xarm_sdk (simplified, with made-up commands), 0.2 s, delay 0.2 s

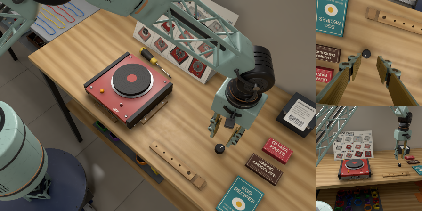R -129 -845 102, 1 2 -100, 66 75 3, 47. Base. Camera -534 -585 947, 54 -6 -84, -12 -99 0
arm.set_servo_cartesian([-129.4, -845.4, 101.8, 178.5, -0.3, 138.9])
arm.set_gripper_position(227)
base.move(0.0, 0.0, 0.0)

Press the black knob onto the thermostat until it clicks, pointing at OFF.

arm.set_servo_cartesian([-134.5, -851.1, 57.1, 180.2, -0.1, 138.9])
base.move(-0.1, 0.0, 0.0)
